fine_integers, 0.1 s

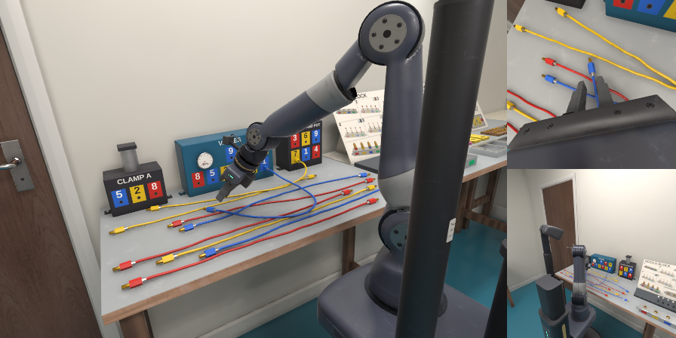R 464 255 65, 49 38 -79, 61 -79 1, 21. Base. Camera -254 509 398, 85 -42 -33, -47 -88 -7
46392,25463,6497,-26353,-9090,-9154,2134,0,0,0

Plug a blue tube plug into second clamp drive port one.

49212,27533,5425,-26352,-8562,-9525,2134,12,7,2
